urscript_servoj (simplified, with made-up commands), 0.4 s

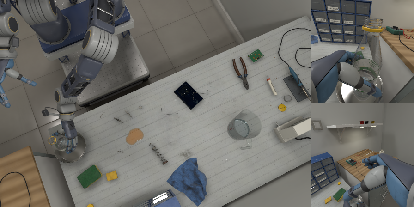R joints 13 -19 -11 147 3 -15 56, 569 -270 1201, 78 25 -58, 38 -92 11, 81, tips 13 -10 103, 18 89 104, 3 90 105, -11 90 102. L joints -15 67 39 103 26 -56 21, 691 -299 872, 27 -75 -60, -94 -34 0, 81, tips 13 10 103, 18 -89 104, 3 -90 105, -11 -90 103. Torso joints 562. Camera 963 17 1960, -23 12 -97, 43 91 1
right: servoj([0.2284, -0.3272, -0.1888, 2.5571, 0.0469, -0.2649, 0.9707])
right: rq_move(0)
right: set_thumb([0.013, -0.010, 0.103])
right: set_index([0.018, 0.089, 0.104])
right: set_middle([0.003, 0.090, 0.105])
right: set_ring([-0.011, 0.090, 0.102])
left: servoj([-0.2598, 1.1630, 0.6832, 1.7979, 0.4457, -0.9690, 0.3597])
left: rq_move(0)
left: set_thumb([0.013, 0.010, 0.103])
left: set_index([0.018, -0.089, 0.104])
left: set_middle([0.003, -0.090, 0.105])
left: set_ring([-0.011, -0.090, 0.103])
set_torso([0.562])

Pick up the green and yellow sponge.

left: servoj([-0.2558, 1.1543, 0.6848, 1.8068, 0.4479, -0.9686, 0.3603])
left: set_thumb([0.013, 0.011, 0.103])
left: set_ring([-0.011, -0.089, 0.102])
